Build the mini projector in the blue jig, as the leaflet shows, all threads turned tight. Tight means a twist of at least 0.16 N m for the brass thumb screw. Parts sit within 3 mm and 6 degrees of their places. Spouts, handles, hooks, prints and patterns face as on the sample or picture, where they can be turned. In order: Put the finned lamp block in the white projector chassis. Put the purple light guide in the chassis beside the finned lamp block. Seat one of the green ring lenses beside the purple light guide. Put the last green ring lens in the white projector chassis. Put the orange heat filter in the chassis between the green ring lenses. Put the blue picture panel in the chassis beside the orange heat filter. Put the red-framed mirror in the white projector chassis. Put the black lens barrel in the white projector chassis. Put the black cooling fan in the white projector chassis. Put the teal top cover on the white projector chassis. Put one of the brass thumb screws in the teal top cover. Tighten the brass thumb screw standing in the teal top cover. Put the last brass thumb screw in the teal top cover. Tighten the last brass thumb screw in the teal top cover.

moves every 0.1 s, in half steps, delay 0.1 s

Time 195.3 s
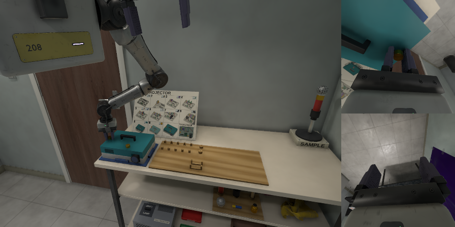C524 R491500353513599508597489477094e433468288 L404638476500600500400500501022e475557498

L501502502500600500500
L501502502500564500500
L501502502500524500500
hold
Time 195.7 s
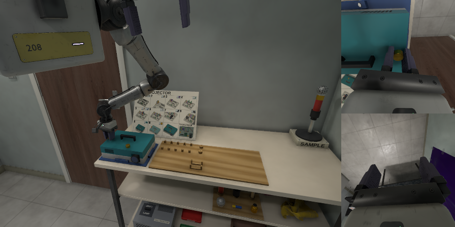C524 R491500353513599508597489477094e433468288 L404638476500600500412500548022e476558495

hold
L500500500
hold
hold
L500500500500500500500
L500500500500500500510
L500500500500500500508
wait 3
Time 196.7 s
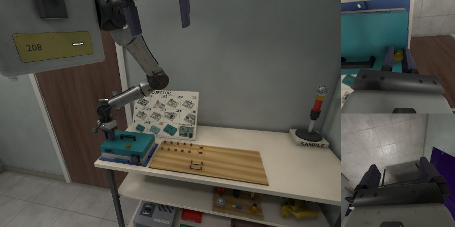C524 R491500353513599508597489477094e433468288 L404638476500600500412500548026e476558495

hold
L500500500500482500500e489492522
L500502500500442500500e475480549
L500502504500410500500
